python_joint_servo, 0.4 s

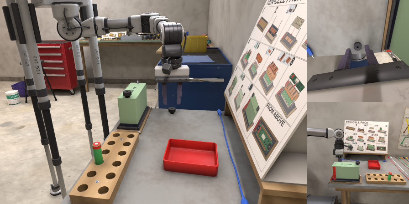R joints -60 92 94 95 88 85 7, 767 122 49, 1 0 -100, -65 -76 0, 37. Torso joints 666. Camera 1273 -373 327, -72 59 -37, 64 77 -3
arm.servo_j([-1.054, 1.607, 1.639, 1.654, 1.542, 1.492, 0.116])
arm.gripper.move(0.037)
torso.move(0.666)

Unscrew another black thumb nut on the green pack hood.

arm.servo_j([-1.028, 1.682, 1.547, 1.659, 1.460, 1.584, 0.716])
